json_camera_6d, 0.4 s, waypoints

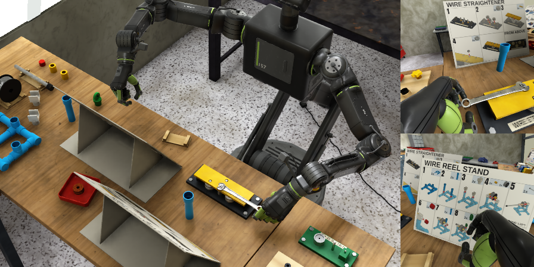R -233 -108 1953, 41 82 39, -63 57 -53, 8, tips 18 31 107, 18 63 108, 7 44 74, -10 40 66, -22 39 59. L 185 245 1763, -45 37 81, 59 -57 58, 15, tips 17 -25 106, 17 -68 108, 6 -43 74, -10 -40 66, -21 -39 59. Base. Camera 1497, -2 -68 -73
{"right": {"position": [-0.233, -0.108, 1.953], "rotation": [0.659, 0.029, -0.751, -0.631, 0.565, -0.532], "gripper": 0.008, "thumb": [0.018, 0.031, 0.107], "index": [0.018, 0.063, 0.108], "middle": [0.007, 0.044, 0.074], "ring": [-0.010, 0.040, 0.066], "little": [-0.022, 0.039, 0.059]}, "left": {"position": [0.185, 0.245, 1.763], "rotation": [-0.677, -0.735, -0.035, 0.586, -0.566, 0.580], "gripper": 0.015, "thumb": [0.017, -0.025, 0.106], "index": [0.017, -0.068, 0.108], "middle": [0.006, -0.043, 0.074], "ring": [-0.010, -0.040, 0.066], "little": [-0.021, -0.039, 0.059]}, "base": [0.000, 0.000, 0.000]}

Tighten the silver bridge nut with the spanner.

{"right": {"position": [-0.233, -0.108, 1.953], "rotation": [0.659, 0.028, -0.752, -0.631, 0.565, -0.532], "gripper": 0.007, "thumb": [0.018, 0.032, 0.106], "index": [0.018, 0.062, 0.108], "middle": [0.007, 0.044, 0.074], "ring": [-0.010, 0.040, 0.066], "little": [-0.021, 0.039, 0.059]}, "left": {"position": [0.180, 0.249, 1.764], "rotation": [-0.661, -0.750, -0.016, 0.611, -0.551, 0.568], "gripper": 0.007, "thumb": [0.017, -0.030, 0.106], "index": [0.018, -0.059, 0.108], "middle": [0.006, -0.043, 0.074], "ring": [-0.010, -0.040, 0.066], "little": [-0.021, -0.039, 0.060]}, "base": [0.000, 0.000, 0.000]}
